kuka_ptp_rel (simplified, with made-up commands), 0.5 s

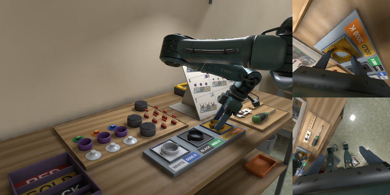R joints 118 36 -93 105 -65 97 -109, 399 -119 312, 0 0 -100, 0 -100 0, 110. L joints 82 61 -111 131 -121 95 159, 319 307 35, 4 41 -91, -99 11 0, 63. Torso joints 398. Base. Camera -494 521 447, 93 7 -37, 8 -100 1

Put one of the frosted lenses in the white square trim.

R: PTP_REL {A1 0.06, A2 -0.08, A3 0.02, A4 0.05, A5 0.04, A6 0.01, A7 0.13}
L: PTP_REL {A1 4.39, A2 5.66, A3 1.18, A4 3.66, A5 1.08, A6 1.88, A7 -11.51}
L: GRIP(27.7)
